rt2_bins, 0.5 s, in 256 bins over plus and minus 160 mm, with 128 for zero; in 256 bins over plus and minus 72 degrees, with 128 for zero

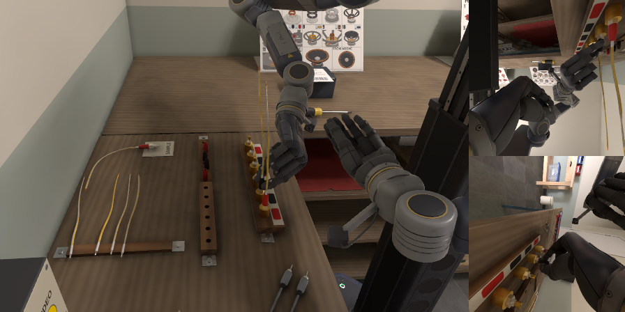R 311 5 65, 73 28 -62, -36 93 0, 1, tips 15 35 124, 16 58 126, 7 45 63, -10 43 56, -22 42 51. L 204 33 196, 34 -82 46, 48 57 66, 0, tips 15 -41 123, 22 -51 126, 4 -50 125, -12 -51 122, -27 -53 109. Base. Camera 466 542 493, -14 -82 -56, -99 15 3

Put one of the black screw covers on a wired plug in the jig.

0 130 127 128 128 128 184 232 127 123 129 127 133 129 128 127 130 128 127 129 128 128 129 128 128 128 128 128 128 255 128 128 128 128 128 128 128 128 128 128 128 128 128 128 128 128 128 128
